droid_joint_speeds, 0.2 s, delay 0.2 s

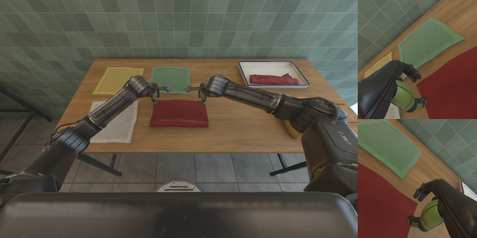R joints 66 35 -83 96 34 -69 69, 556 -125 53, 1 -1 -100, 100 0 1, 42, tips 15 18 124, 24 76 125, 6 76 125, -10 41 66, -21 39 60. L joints 44 27 -52 95 24 -76 49, 560 122 49, 1 -3 -100, -100 1 -1, 44, tips 15 -17 125, 23 -77 125, 6 -77 125, -10 -40 66, -22 -39 59. Torso joints 451. Base. Head 0 57. Camera 94 0 586, 54 0 -84, 0 -100 0

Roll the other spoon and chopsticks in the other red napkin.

[-0.08, -0.03, -0.02, -0.06, -0.08, 0.06, 0.03, 0.56, 0.000, 0.000, 0.000, 0.000, 0.000, 0.000, 0.000, 0.000, 0.000, 0.000, 0.000, 0.000, 0.000, 0.000, 0.000, -0.08, 0.00, -0.01, -0.06, -0.04, 0.12, 0.01, 0.54, 0.000, 0.000, 0.000, 0.000, 0.000, 0.000, 0.000, 0.000, 0.000, 0.000, 0.000, 0.000, 0.000, 0.000, 0.000, 0.000, 0.000, 0.000, 0.00, 0.00, 0.00]
